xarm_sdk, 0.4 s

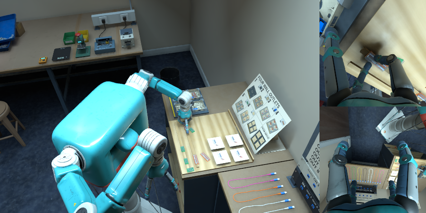R 381 -172 1314, 0 0 -100, 0 100 0, 126, tips 0 -73 123, 72 0 123, 0 72 123, -72 0 123. L 181 509 854, 0 -1 -100, 82 58 0, 11, tips 0 12 122, 90 0 114, 0 -13 122, -90 0 114. Base. Camera 682 -598 2170, -38 62 -69, 88 47 -7
right.set_servo_cartesian([381.4, -172.4, 1314.2, -179.9, -0.2, -180.0])
right.set_gripper_position(850)
right.move_thumb(0.0, -72.6, 123.2)
right.move_index(72.4, 0.0, 123.3)
right.move_middle(0.0, 72.4, 123.3)
right.move_ring(-72.4, 0.0, 123.3)
left.set_servo_cartesian([180.6, 508.9, 854.1, -179.8, 0.3, 125.4])
left.set_gripper_position(77)
left.move_thumb(0.0, 12.2, 122.0)
left.move_index(90.0, 0.0, 113.8)
left.move_middle(0.0, -12.7, 122.2)
left.move_ring(-89.8, 0.0, 113.8)
base.move(0.0, 0.0, 0.0)

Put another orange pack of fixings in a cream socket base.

right.set_servo_cartesian([381.7, -172.1, 1314.2, -179.9, -0.2, -180.0])
left.set_servo_cartesian([174.7, 518.0, 878.5, -179.7, 0.3, 125.4])
left.set_gripper_position(0)
left.move_thumb(0.0, 2.5, 117.3)
left.move_index(84.8, 0.0, 117.2)
left.move_middle(0.0, 2.6, 114.3)
left.move_ring(-80.3, 0.0, 119.2)
base.move(0.0, 0.1, 0.0)
